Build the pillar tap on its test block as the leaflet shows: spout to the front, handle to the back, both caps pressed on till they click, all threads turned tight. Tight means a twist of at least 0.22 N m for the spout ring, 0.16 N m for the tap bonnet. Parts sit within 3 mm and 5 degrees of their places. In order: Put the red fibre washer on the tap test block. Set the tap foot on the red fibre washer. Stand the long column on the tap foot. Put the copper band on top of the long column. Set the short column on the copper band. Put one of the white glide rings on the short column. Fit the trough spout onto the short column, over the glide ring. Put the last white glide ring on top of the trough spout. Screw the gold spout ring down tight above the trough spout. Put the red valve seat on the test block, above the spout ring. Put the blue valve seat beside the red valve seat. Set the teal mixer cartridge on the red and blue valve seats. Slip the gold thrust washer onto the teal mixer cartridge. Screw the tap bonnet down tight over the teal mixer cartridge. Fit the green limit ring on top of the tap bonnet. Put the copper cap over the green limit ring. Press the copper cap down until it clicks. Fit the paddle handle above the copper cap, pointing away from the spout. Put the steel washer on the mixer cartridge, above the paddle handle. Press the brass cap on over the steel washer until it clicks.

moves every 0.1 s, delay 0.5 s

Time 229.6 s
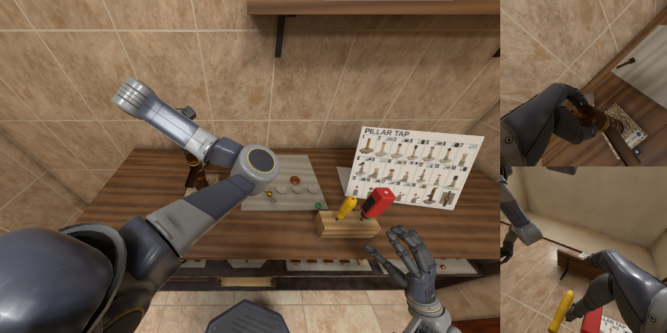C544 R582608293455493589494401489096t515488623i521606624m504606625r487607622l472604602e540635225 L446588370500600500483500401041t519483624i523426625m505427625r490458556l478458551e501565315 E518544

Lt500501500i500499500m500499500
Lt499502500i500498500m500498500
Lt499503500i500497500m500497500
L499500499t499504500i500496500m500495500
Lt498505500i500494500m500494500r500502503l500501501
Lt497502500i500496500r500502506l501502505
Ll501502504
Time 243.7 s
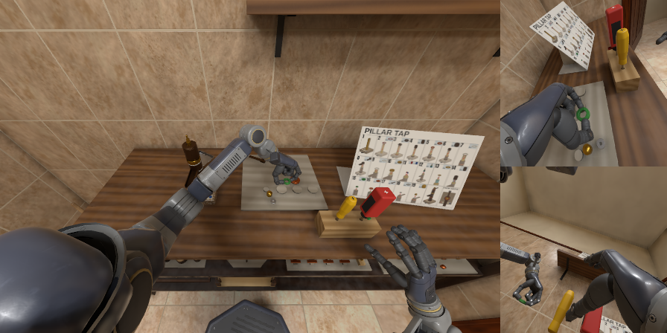C544 R582608293455493589494401489096t515488623i521606624m504606625r487607622l472604602e540635225 L531618353509597476406501467012t517472606i518435608m506455563r490457556l478458550e448606318 E518544

L456470507500495500500e478485503
L456471507500495501500e476482503
L457470507500495501500e470476502
L458470507500494500500e463470499
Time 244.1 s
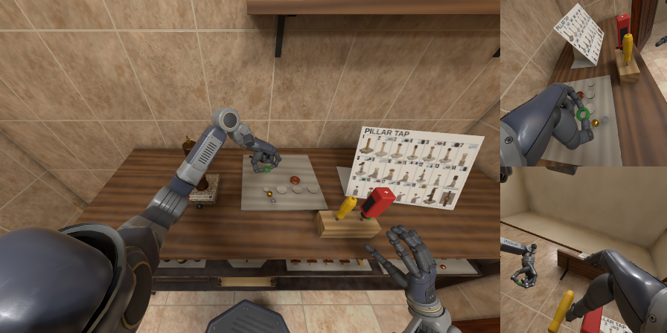C544 R582608293455493589494401489096t515488623i521606624m504606625r487607622l472604602e540635225 L512606357511597477409500459012t517472606i518435608m506455563r490457556l478458550e439604318 E518544

L457471507500494500500e462467496
L457471507500495500500e467468494
L457471506500495500500e470468492
L458471506500495500500e471465490
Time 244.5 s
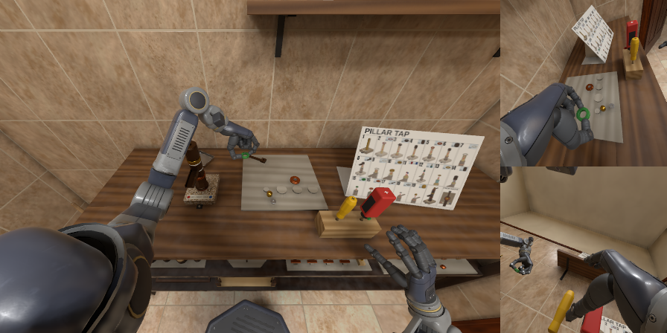C544 R582608293455493589494401489096t515488623i521606624m504606625r487607622l472604602e540635225 L493592361513597478412500452012t517472606i518435608m506455563r490457556l478458550e429598319 E518544

L458470507500495500500e475466489
L459476506500495500500e483475491
L463487505500495500500e485481490
L473500504500496500500e486490488
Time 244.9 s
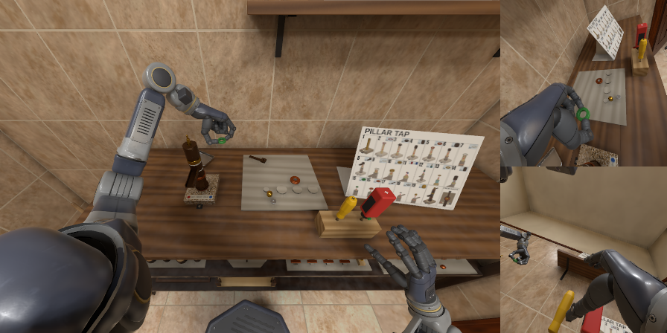C544 R582608293455493589494401489096t515488623i521606624m504606625r487607622l472604602e540635225 L474580365515597479417500445012t517472606i518435608m506455563r490457556l478458550e413584317 E518544

L484513502e491503490
L493521500500499501500
L499521499
L501515499
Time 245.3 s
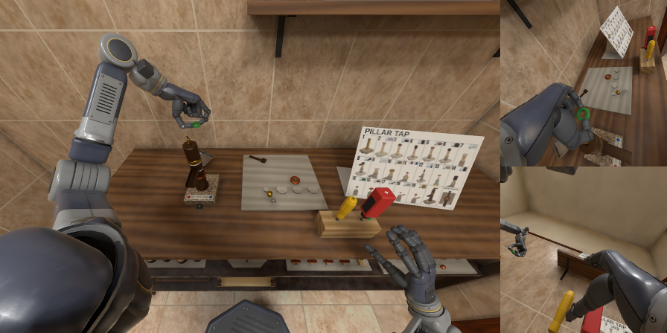C544 R582608293455493589494401489096t515488623i521606624m504606625r487607622l472604602e540635225 L455568368516597480421501438012t517472606i518435608m506455563r490457556l478458550e402571313 E518544

hold
hold
hold
hold
